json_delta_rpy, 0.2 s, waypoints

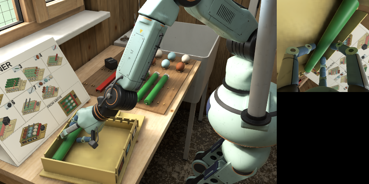R 459 443 53, 70 12 -71, 70 12 71, 46, tips 0 -31 146, 26 16 146, -27 16 147. Base. Camera -12 955 650, 34 -77 -55, -91 -41 0

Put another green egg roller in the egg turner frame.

{"arm": {"grip": 0.33, "thumb": {"thumb_x": 0.0, "thumb_y": -0.8, "thumb_z": -0.7}, "index": {"index_x": 1.0, "index_y": 0.0, "index_z": 0.0}, "middle": {"middle_x": 0.1, "middle_y": 0.3, "middle_z": -0.1}}, "base": {"forward": -0.1, "left": 0.0, "turn_left": 0.0}}
